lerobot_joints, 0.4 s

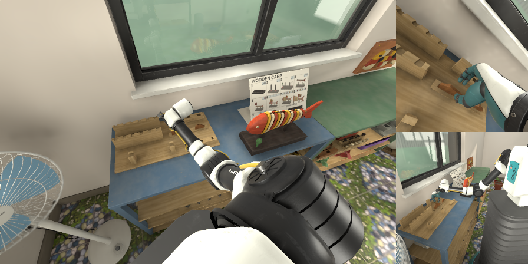R joints 27 16 71 1 -64 22, 577 -397 92, 0 0 -100, 91 -42 0, 30, tips 15 25 124, 24 69 125, 6 70 125, -10 40 66, -22 39 60. Torso joints 440. Base. Head -43 49. Camera 50 -57 740, 48 -45 -76, -68 -73 0
{"j1.pos": 26.7, "j2.pos": 15.6, "j3.pos": 71.0, "j4.pos": 1.0, "j5.pos": -63.6, "j6.pos": 21.9, "grip.pos": 31, "thumb_x.pos": 15.2, "thumb_y.pos": 24.5, "thumb_z.pos": 124.2, "index_x.pos": 23.8, "index_y.pos": 69.0, "index_z.pos": 125.0, "middle_x.pos": 5.9, "middle_y.pos": 69.9, "middle_z.pos": 125.2, "ring_x.pos": -10.0, "ring_y.pos": 40.1, "ring_z.pos": 66.3, "little_x.pos": -21.7, "little_y.pos": 38.8, "little_z.pos": 59.6, "t1.pos": 439.9, "forward.pos": 0.0, "left.pos": 0.0, "turn_left.pos": 0.0, "pan.pos": -43.0, "tilt.pos": 49.0}

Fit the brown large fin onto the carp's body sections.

{"j1.pos": 26.7, "j2.pos": 15.4, "j3.pos": 69.6, "j4.pos": 0.8, "j5.pos": -62.1, "j6.pos": 21.9, "grip.pos": 25, "thumb_x.pos": 15.3, "thumb_y.pos": 28.6, "thumb_z.pos": 124.2, "index_x.pos": 23.8, "index_y.pos": 65.0, "index_z.pos": 125.0, "middle_x.pos": 5.8, "middle_y.pos": 64.9, "middle_z.pos": 125.2, "ring_x.pos": -10.1, "ring_y.pos": 40.1, "ring_z.pos": 66.6, "little_x.pos": -21.5, "little_y.pos": 38.9, "little_z.pos": 59.6, "t1.pos": 439.9, "forward.pos": 0.1, "left.pos": 0.1, "turn_left.pos": 0.0, "pan.pos": -43.0, "tilt.pos": 49.0}
